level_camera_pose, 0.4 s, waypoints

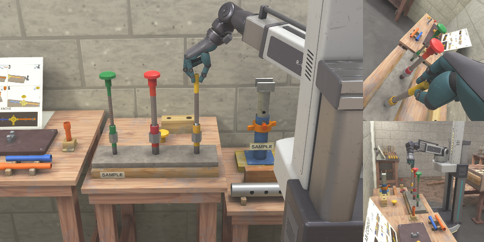R 42 473 1323, 1 100 -1, -100 1 6, 8, tips 15 35 122, 23 58 122, 5 58 122, -8 29 64, -17 31 56. Base. Camera 1566, -1 43 90, 100 2 0
R510618581501600499400501506008t500500500i500500500m500500500r500500500l500500500 B500500500

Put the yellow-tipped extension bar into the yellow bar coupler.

R510618581501600500426501567009i500501500m500501500r500500499l501500501
